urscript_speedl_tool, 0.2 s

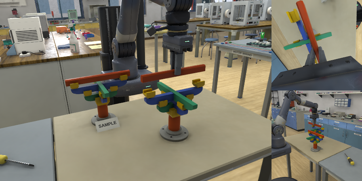R 129 208 683, 0 100 1, -37 -1 93, 15. Base. Camera 435, -2 38 93, 100 4 0

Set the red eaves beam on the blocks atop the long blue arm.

speedl(in_tool([0.076, -0.129, 0.016, -0.01, 0.00, -0.01]), a=5)
rq_move(254)
set_base([0.000, 0.000, 0.00])
